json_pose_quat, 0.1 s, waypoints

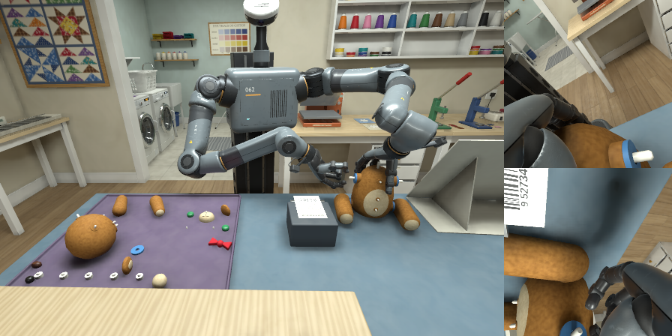R 466 168 118, 57 82 -3, -46 28 -84, 24, tips 17 18 107, 26 74 109, 6 43 75, -13 40 67. L 507 246 111, -2 4 -100, 100 -3 -2, 95, tips 10 10 122, 28 -99 125, 6 -103 125, -17 -98 121. Base. Camera 1068 -289 469, -88 21 -42, 24 97 -2
{"right": {"position": [0.466, 0.168, 0.118], "rotation": [0.695, -0.599, 0.398, -0.013], "gripper": 0.024, "thumb": [0.017, 0.018, 0.107], "index": [0.026, 0.074, 0.109], "middle": [0.006, 0.043, 0.075], "ring": [-0.013, 0.040, 0.067]}, "left": {"position": [0.507, 0.246, 0.111], "rotation": [0.021, -0.718, -0.695, -0.009], "gripper": 0.095, "thumb": [0.010, 0.010, 0.122], "index": [0.028, -0.099, 0.125], "middle": [0.006, -0.103, 0.125], "ring": [-0.017, -0.098, 0.121]}, "base": [0.000, 0.000, 0.000]}

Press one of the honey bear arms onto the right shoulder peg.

{"right": {"position": [0.454, 0.150, 0.118], "gripper": 0.025, "thumb": [0.017, 0.018, 0.108], "index": [0.027, 0.075, 0.109], "middle": [0.006, 0.044, 0.074], "ring": [-0.013, 0.040, 0.066]}, "left": {"position": [0.507, 0.245, 0.113], "rotation": [0.016, -0.715, -0.699, -0.013], "gripper": 0.080, "thumb": [0.015, -0.042, 0.122], "index": [0.024, -0.063, 0.125], "middle": [0.006, -0.084, 0.125], "ring": [-0.014, -0.090, 0.122]}, "base": [0.000, 0.000, -0.001]}
